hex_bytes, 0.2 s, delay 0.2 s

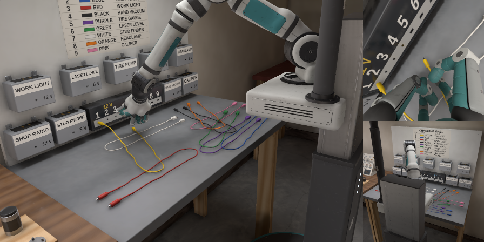R -226 456 1237, -29 77 56, 36 63 -68, 30, tips 0 28 100, 26 -8 108, 12 16 146, -12 16 146, -26 -9 108. Base. Camera 526, -2 36 93, 100 5 0

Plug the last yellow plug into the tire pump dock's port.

80880980B800800800CFA800800800800800800800800800800800800800800800800800800
